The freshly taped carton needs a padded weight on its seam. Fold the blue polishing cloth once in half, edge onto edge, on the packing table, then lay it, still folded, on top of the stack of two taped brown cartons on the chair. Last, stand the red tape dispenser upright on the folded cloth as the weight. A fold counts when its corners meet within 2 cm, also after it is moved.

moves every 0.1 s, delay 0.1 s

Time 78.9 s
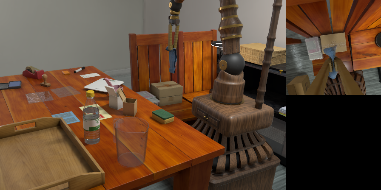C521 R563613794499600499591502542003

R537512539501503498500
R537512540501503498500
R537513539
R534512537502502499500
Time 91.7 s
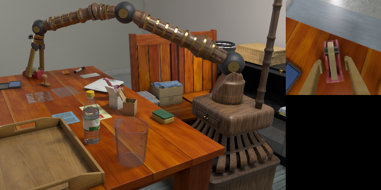C521 R322643710476596514549500587082

R500499501500500500497
hold
hold
hold
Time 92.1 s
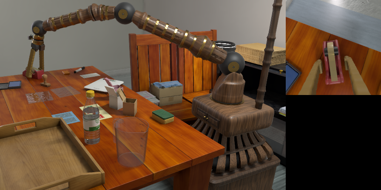C521 R321644710476596514549500587079

hold
R500499499500500500460
R500499499500500500460
R500499500500500500460
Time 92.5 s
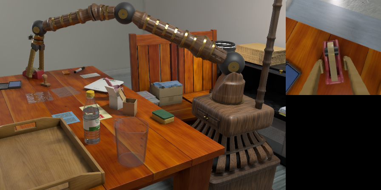C521 R321644710476596514549500587067

R501500501500500500460
R501500500500500500460
R501500500500500500490
R500500500500500500490
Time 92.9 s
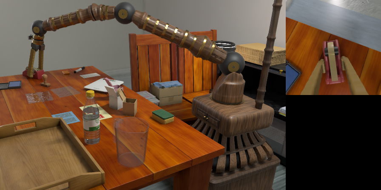C521 R321644710476596514549500587058

R500500500500500500490
hold
hold
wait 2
R502494500
